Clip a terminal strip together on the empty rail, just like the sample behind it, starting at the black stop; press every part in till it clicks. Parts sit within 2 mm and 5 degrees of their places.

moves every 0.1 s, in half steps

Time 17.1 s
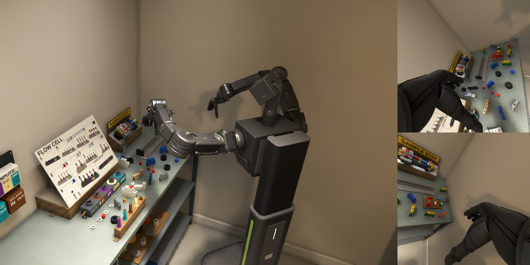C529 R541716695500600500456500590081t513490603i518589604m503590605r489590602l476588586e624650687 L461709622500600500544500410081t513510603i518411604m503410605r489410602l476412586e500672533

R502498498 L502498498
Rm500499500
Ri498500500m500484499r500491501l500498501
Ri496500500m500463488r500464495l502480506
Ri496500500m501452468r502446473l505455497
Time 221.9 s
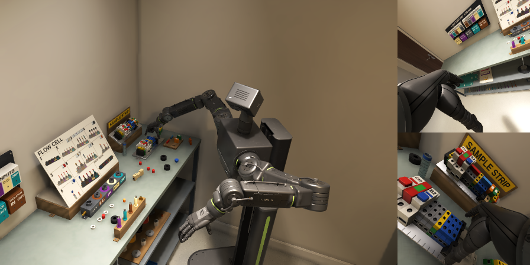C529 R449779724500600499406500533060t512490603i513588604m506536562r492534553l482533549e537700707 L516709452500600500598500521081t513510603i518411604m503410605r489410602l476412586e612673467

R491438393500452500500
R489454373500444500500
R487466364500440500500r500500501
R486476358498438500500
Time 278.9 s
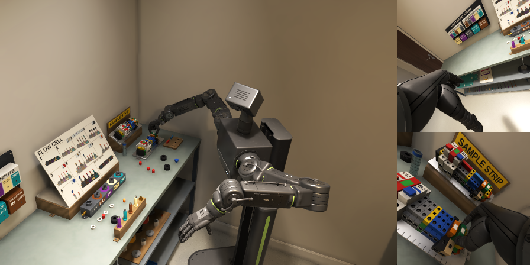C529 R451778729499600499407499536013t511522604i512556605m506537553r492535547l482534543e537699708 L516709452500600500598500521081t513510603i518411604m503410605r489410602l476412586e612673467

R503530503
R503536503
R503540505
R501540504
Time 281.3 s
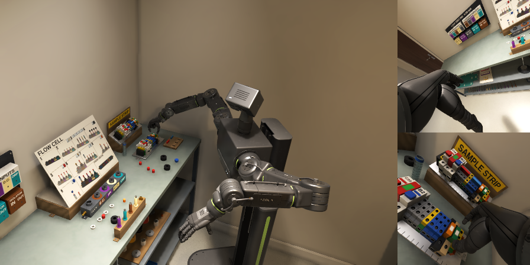C529 R451774729499600499405499532024t512514604i512565605m506536562r492534553l482533548e539698708 L516709452500600500598500521081t513510603i518411604m503410605r489410602l476412586e612673467

R502460498
Rm500500501
hold
hold
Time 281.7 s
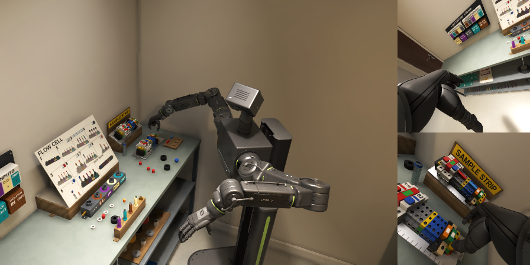C529 R451769729499600499405499532024t512514604i512565605m506536563r492534556l483533550e541697708 L516709452500600500598500521081t513510603i518411604m503410605r489410602l476412586e612673467

R500498500
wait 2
Rt500498501i501503501m499500503
Rt500490501i503512501m499504518
Rt500482500i504516501m499523536
Rt500479498i505520499m500544538
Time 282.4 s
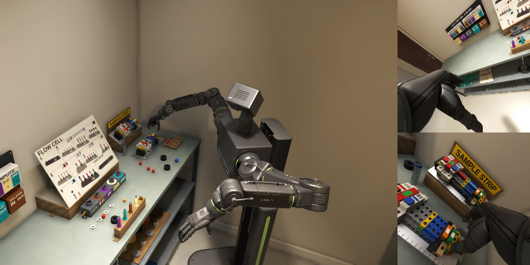C529 R451769729499600499405499532039t512505605i515575606m504540581r492534556l483533550e541697708 L516709452500600500598500521081t513510603i518411604m503410605r489410602l476412586e612673467

Rt501484498i505514498m500548524
Rm502532507
Rm501516500
Ri501501500
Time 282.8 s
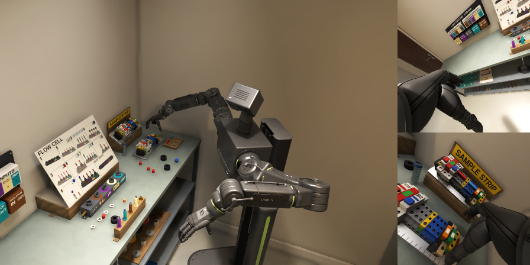C529 R451769729499600499405499532081t513489603i519589604m505586605r492534556l483533550e541697708 L516709452500600500598500521081t513510603i518411604m503410605r489410602l476412586e612673467

hold
R504498499
R515492499m500501500
R529486498e532494505
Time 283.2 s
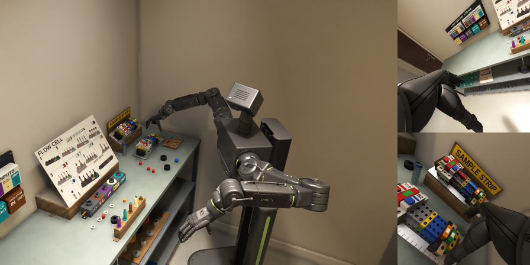C529 R451769729499600499405499532081t513489603i520589604m505589605r492534556l483533550e541696708 L516709452500600500598500521081t513510603i518411604m503410605r489410602l476412586e612673467

R552486497
R575492496500502498500t500503501i500497501m500497500
R595508494t499508501i500492501m500491500
R604524494502502498500t499511501i500489501m500488500
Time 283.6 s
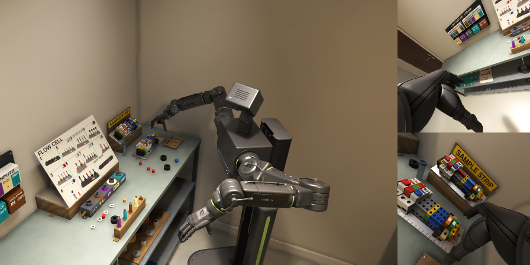C529 R461768729499600499406500533081t513492604i520586605m505586605r492534556l483533550e550694709 L516709452500600500598500521081t513510603i518411604m503410605r489410602l476412586e612673467

R592544494500502498500t500511500i500488500m500488500
R571558493500502498500t500511500i500489500m500488500
R544558495t500512500i500489500m500488500
R525552497t500513500i500489500m500488500
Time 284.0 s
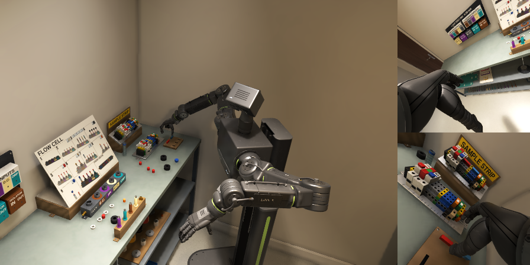C529 R474776728500600500406500534052t513506605i520571606m505571605r492534556l483533550e557691708 L517709452500600500598500521081t513510603i518411604m503410605r489410602l476412586e612673467

R511534498t500512500i500489500m500488500
Rt500511500i500489500m500489500
Rt500508500i500494500m500495500
Rt500503500i500496500m500496500
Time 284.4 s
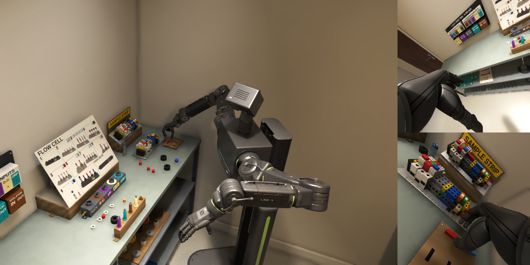C529 R475780728500600500406500534026t513520605i520558606m505558605r492534556l483533550e556692709 L516709452500600500598500521081t513510603i518411604m503410605r489410602l476412586e612673467

Rt500499500m500499500
Rt501507498i500494499m500495499r500500499l500500499
Rt500503499i500498499m500498499l500499500
Rt500501500i500501500m500501500r499500500
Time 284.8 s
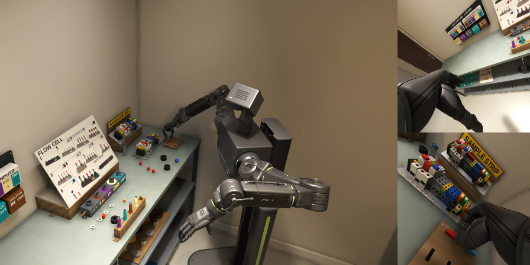C529 R475780728500600500406500534018t513524604i520554605m505555604r492534555l482533550e556692709 L516709452500600500598500521081t513510603i518411604m503410605r489410602l476412586e612673467

Rm500502501
hold
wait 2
R500506500l500501500
R500514500
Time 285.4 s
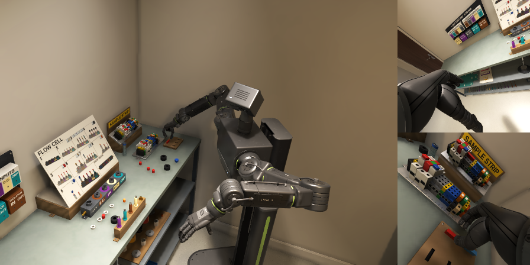C529 R475781728500600500406500534022t513522604i520557605m505557606r491533556l482533550e555692709 L516709452500600500598500521081t513510603i518411604m503410605r489410602l476412586e612673467

R500524500
R500532498
R500536498
R502534498t500503500i500497500m500496500
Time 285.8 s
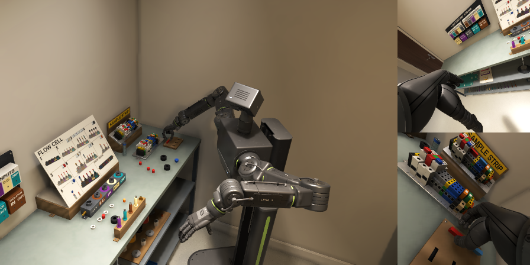C529 R475785728500600500406500534022t513522604i520557605m505557606r491534556l482533550e553694709 L516709452500600500598500521081t513510603i518411604m503410605r489410602l476412586e612673467

R500528500t500505500i500495500m500494500
R500520500i500494500
R502512500502500500500t500504500i500494500m500494500
R502508500t500504500i500494500m500494500
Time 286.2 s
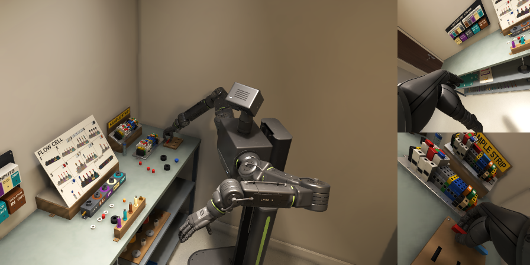C529 R475789728500600500406500534010t513527604i520550606m505550606r491534556l482533550e551696709 L516709452500600500598500521081t513510603i518411604m503410605r489410602l476412586e612673467

Rt500504500i500494500m500494500
Rt500504500i500494499m500494499
Rt500499500i500495500m500499499
Rt500507498i499497499m500496498r501500499
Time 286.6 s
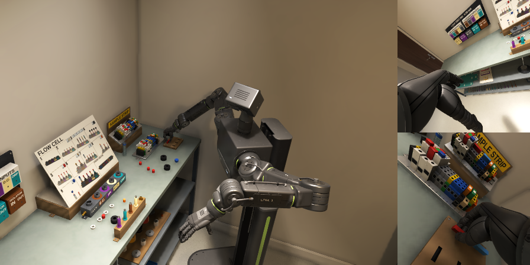C529 R475789728500600500406500534006t513528605i521546606m505547606r491534556l482533550e551696709 L516709452500600500598500521081t513510603i518411604m503410605r489410602l476412586e612673467

Rt501514495i498494497m499493496r501500497l500500498
Rt502519492i498492495m499491495l501500498
Rt502517493i498491496
Rm499490495r500500498l501500498
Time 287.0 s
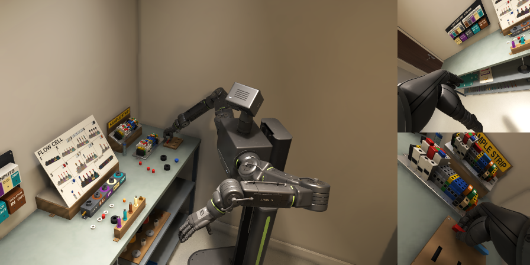C529 R475789728500600500406500534003t513531604i520546605m505546605r492533553l483533548e551696709 L516709452500600500598500521081t513510603i518411604m503410605r489410602l476412586e612673467

R500488498t502516494r500500498
R500472498i498490496r500500498l500500498
R493448494r500500498l500500498e523484499
R482422488
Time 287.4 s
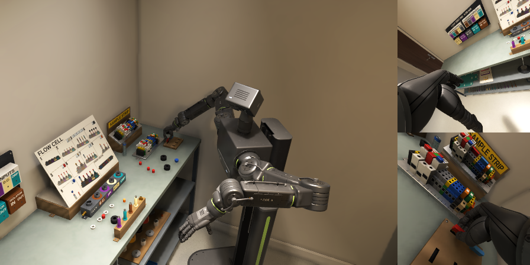C529 R475786728500600501406500534003t513530604i520546605m504546605r492533551l482533546e553695709 L516709452500600500598500521081t513510603i518411604m503410605r489410602l476412586e612673467

R460410475r500500498l500500498
R433410459
R410426445
R391446437r499501499l500501499
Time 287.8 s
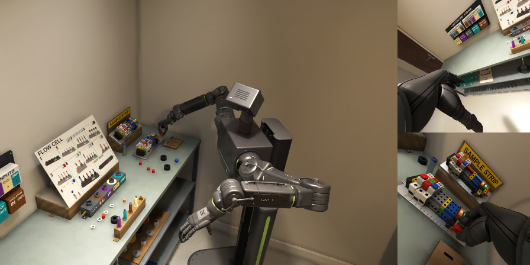C529 R464771722500600501406500534003t513530604i520546605m504546605r492533549l482533544e553693709 L517709452500600500598500521081t513510603i518411604m503410605r489410602l476412586e612673467

R388468434
R393490437
R411506448
R435520461r500501499l500501499
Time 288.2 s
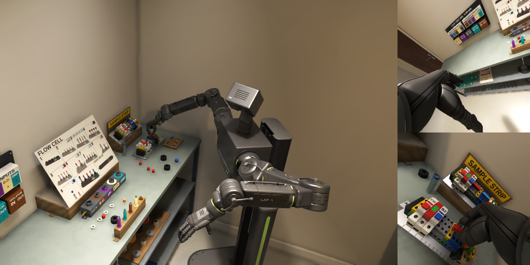C529 R447770712501600500406500534003t513530604i520546605m504546605r491534548l482534544e540697708 L516709452500600500598500521081t513510603i518411604m503410605r489410602l476412586e612673467

R460522475
hold
R493508494
hold
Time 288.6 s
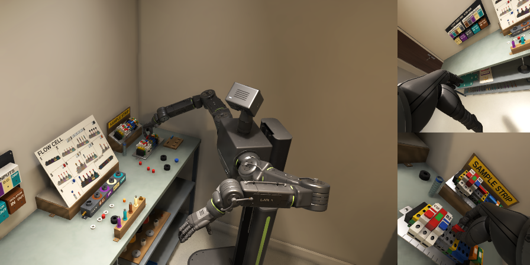C529 R443772710500600500406500534003t513530604i520546605m504546605r492535547l482535543e535700707 L516709452500600500598500521081t513510603i518411604m503410605r489410602l476412586e612673467

hold
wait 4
R501500496
R499502494500498498500
R498504489
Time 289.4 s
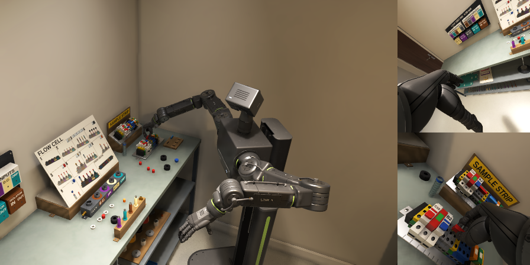C529 R443773709500600501406500534003t513530604i520546605m504546605r492535547l482535543e534700707 L516709452500600500598500521081t513510603i518411604m503410605r489410602l476412586e612673467

R498506489
R498510491
R501512496
R502514498i497489496m501491496r500501499
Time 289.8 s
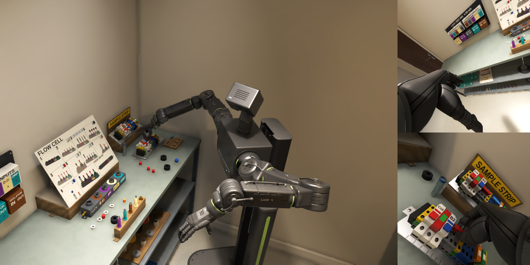C529 R443774708501600501406501533003t513530604i520546605m504546605r492535547l482535543e533700707 L516709452500600500598500521081t513510603i518411604m503410605r489410602l476412586e612673467

R502514500
R502514500
R502514500
hold
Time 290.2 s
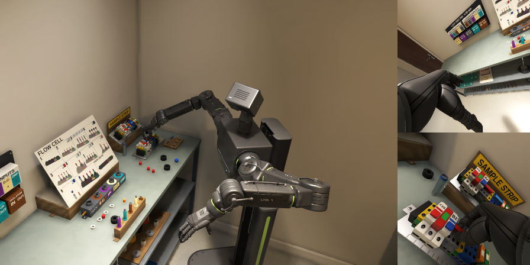C529 R443776708501600501406501533003t513530604i520545606m507546606r492536547l482535543e532701706 L516709452500600500598500521081t513510603i518411604m503410605r489410602l476412586e612673467

hold
hold
hold
R502504500t502520492i497489495
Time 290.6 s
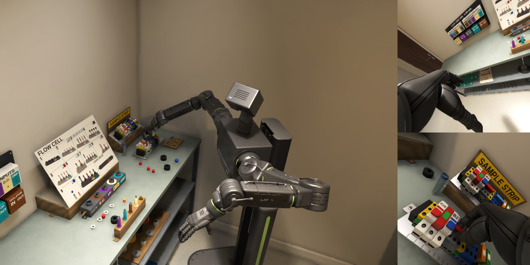C529 R443777708501600501406501533003t513530604i520546606m507546606r492536547l482535543e532701706 L516709452500600500598500521081t513510603i518411604m503410605r489410602l476412586e612673467

R502510500t502522491i497488494m498489495
R502514500m498489494
R504516501t503522490
R503516503
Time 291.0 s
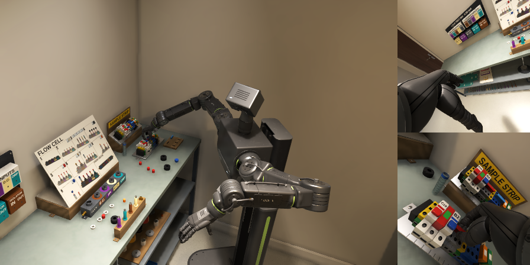C529 R443778708501600501406500533002t512531604i518545605m508545605r492536547l482535543e532701706 L517709451500600500598500521081t513510603i518411604m503410605r489410602l476412586e612673467

R503518503
hold
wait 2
R502508500
R502502500t502517494i499491496m497491496
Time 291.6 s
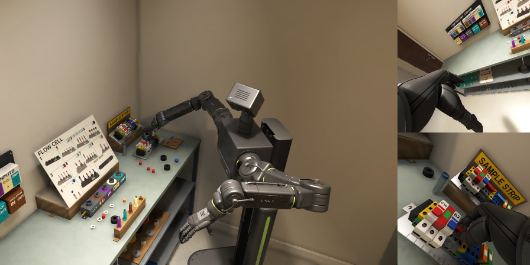C529 R443779708500600501406500533002t513531603i518545605m508546605r492536547l482535543e531702706 L517709451500600500598500521081t513510603i518411604m503410605r489410602l476412586e612673467

R502498500t501506498i500497499m499497499
R502498500t500499500i500501500m501500500
Rt500499500m501501500
Rt500498500i499502500m501502500
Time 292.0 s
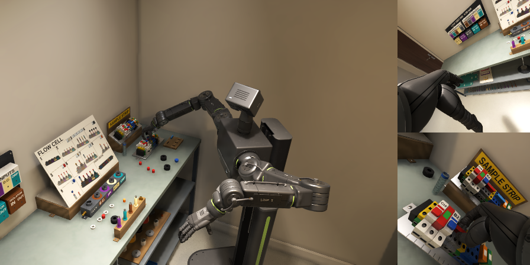C529 R443778708501600501406501533006t513529604i519547605m508547606r492536547l482535543e532701706 L516709452500600500598500521081t513510603i518411604m503410605r489410602l476412586e612673467

R502498498t500498500i499502500m500502499
Rt500496500i500506500m500506499r500499501l500499501
Rt500496500m499506500r500497503
R502498500t500498500i501504500r500499505l500498504
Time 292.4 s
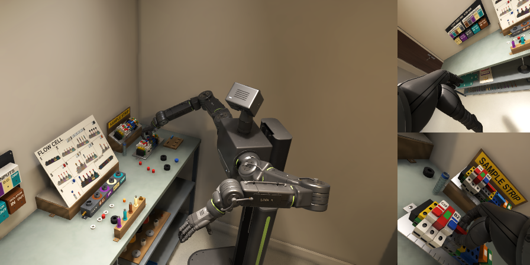C529 R443778708501600501406501533014t512525604i519552605m508552605r492534548l482534543e532701706 L516709452500600500598500521081t513510603i518411604m503410605r489410602l476412586e612673467

R505492503i501502500r500499504l500499503
R510478508m498500500
R526468522t500500501r500501503l501500504
R546462541r500500504
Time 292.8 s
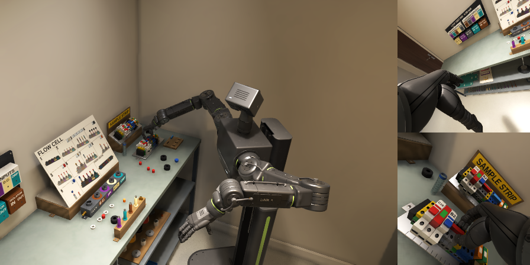C529 R445775710501600501406501533016t512525604i520554605m505554605r492534553l482533548e534700707 L516709452500600500598500521081t513510603i518411604m503410605r489410602l476412586e612673467

R569466560t500497500i500503500m500503500r500501503
R586472576500502502500m500503500r500500502e579474513
R596482587t500498500r500500501
R601492592
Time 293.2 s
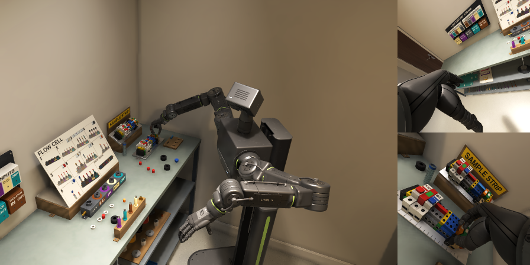C529 R456771720500600501406500534021t512522604i520556605m505556605r492534555l482533550e545696709 L516709452500600500598500521081t513510603i518411604m503410605r489410602l476412586e612672467

R602502594
R602510594500502500500
R596520587
R587530579
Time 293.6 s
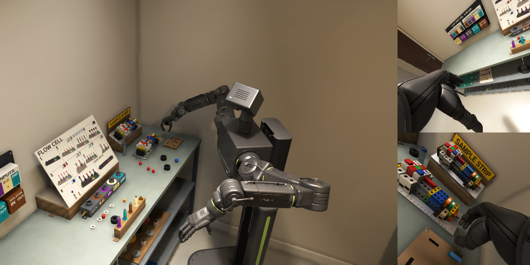C529 R473773736500600500406500535022t512522605i520556605m505557605r492534556l482533550e555692709 L516709452500600500598500521081t513510603i518411604m503410605r489410602l476412586e612672467

R568538562
R546542543
R525536524
hold
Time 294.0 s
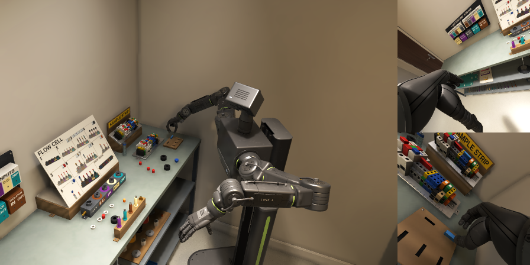C529 R481779743500600500406500535022t512522605i520556605m505557605r492534556l482533550e558694709 L516709452500600500598500521081t513510603i518411604m503410605r489410602l476412586e612672467

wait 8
R500500498
hold
hold
hold
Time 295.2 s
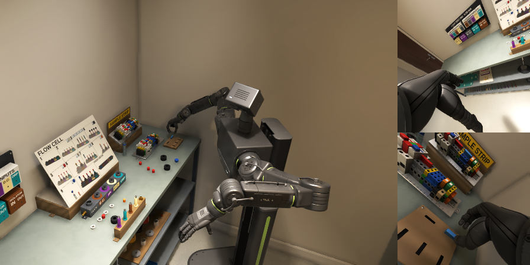C529 R481780743500600500406500535022t512522605i520556605m505557605r492534556l482533550e558695709 L516709452500600500598500521081t513510603i518411604m503410605r489410602l476412586e612672467

R498506498
R498514498
R498524498
R500532500
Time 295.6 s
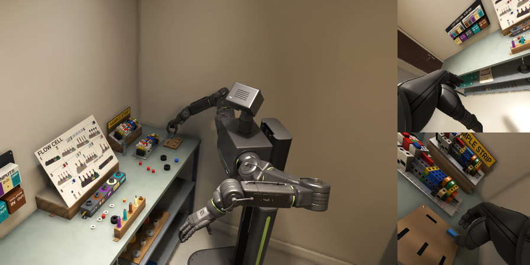C529 R480783743500600500406500535022t512522605i520556605m505557605r492534556l482533550e557696709 L516709452500600500598500521081t513510603i518411604m503410605r489410602l476412586e612672467

R500536500500500502500
R500536498t500504500i500498500m500497500
R500528500t500506500i500495500m500495500
R500520500m500495500
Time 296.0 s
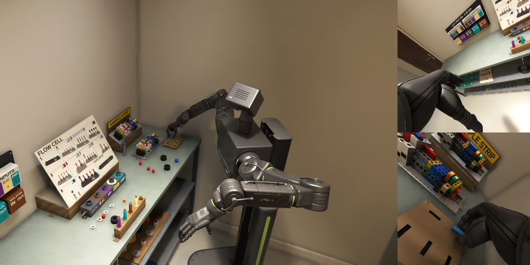C529 R480788743499600500406500535017t512525605i520555605m505554605r492534556l482533550e554698709 L516709452500600500598500521081t513510603i518411604m503410605r489410602l476412586e612672467

R500512500t500505500i500495500m500495500
R502506498t500505500i500495500m500495500
Rt500505500i500495500m500495500
Rt500505500i500495500m500495500
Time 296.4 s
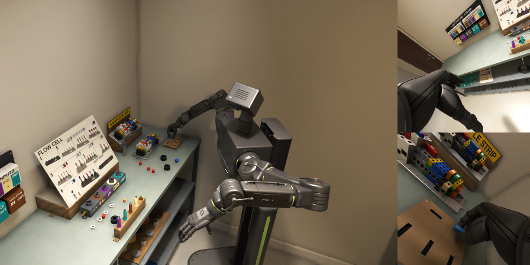C529 R480789743499600500406499535006t512530605i520548606m505548606r492534556l482533550e554699709 L516709452500600500598500521081t513510603i518411604m503410605r489410602l476412586e612672467

R502500500t500502500i500497500m500499500
Rt501508497i500497498m500497498r500500499
Rt502515494i499494497m499494496r500500497l500500498
Rt502520491i498492496m499491495
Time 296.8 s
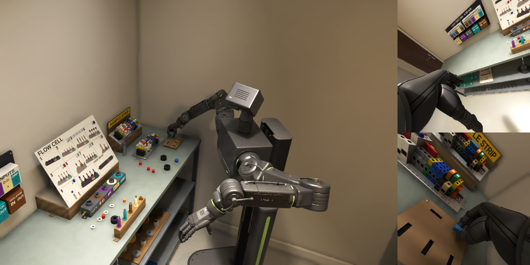C529 R480789743499600500406499535003t513532605i520548605m505548605r492534554l482533549e554699709 L516709452500600500598500521081t513510603i518411604m503410605r489410602l476412586e612672467

hold
Rt502518493i498491497r500500498l500500498
R500490498t502517493r500500498
R498474498r500500498l501500498
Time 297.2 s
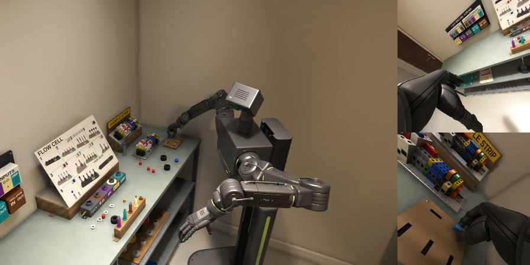C529 R480789743499600500406499535003t513532604i520548605m505548605r492534552l482533547e554699709 L516709452500600500598500521081t513510603i518411604m503410605r489410602l476412586e612672467

R495452495
R488428489r500500498l500501498
R472412479e519466498
R450406464
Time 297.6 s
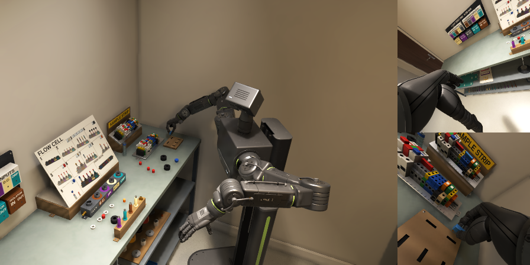C529 R478778741499600500406500535003t513532604i520548605m505548605r492534549l482534545e556694709 L516709452500600500598500521081t513510603i518411604m503410605r489410602l476412586e612672467

R429414450r500501498l500500498
R413430438
R401452429
R394472425
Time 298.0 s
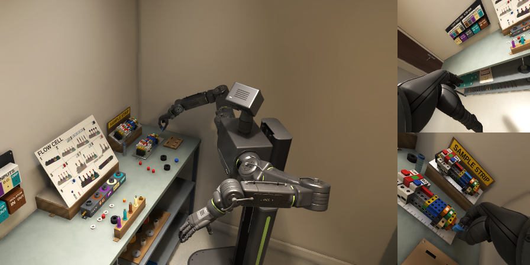C529 R464767731500600500406500535003t513532604i520548605m505548605r492535548l482534543e553692709 L516709452500600500598500521081t513510603i518411604m503410605r489410602l476412586e612672467

R395492428r499501499l500501500
R406512434
R426526447
R451534463
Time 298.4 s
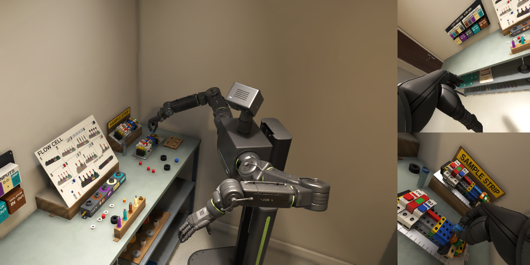C529 R451769722500600500406500535003t513532604i520548605m505548605r491536547l482535543e542696708 L516709452500600500598500521081t513510603i518411604m503410605r489410602l476412586e612672467

R472530477
R490520490
hold
hold
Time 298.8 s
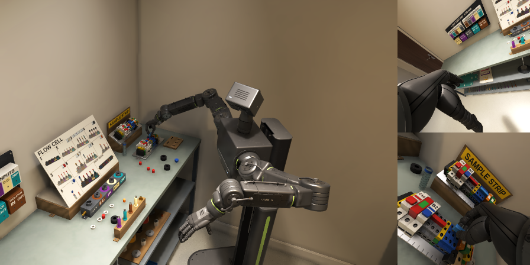C529 R447773719500600500406500535003t513532604i520548605m505548605r491536547l482535543e537698707 L516709452500600500598500521081t513510603i518411604m503410605r489410602l476412586e612672467

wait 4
R502498500
hold
hold
R502498500
hold
hold
R502502498500502502500
R504508499500504502500
R504512499
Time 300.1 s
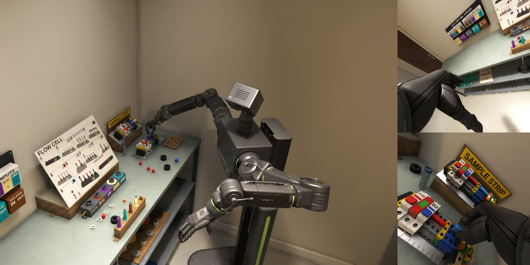C529 R447773719499600500406499535003t513532604i520548605m505548605r491536547l482535543e538698708 L516709452500600500598500521081t513510603i518411604m503410605r489410602l476412586e612672467

R502514498
R502516498500502500500
R502516500
R502516500t501517493i498490496r500501500
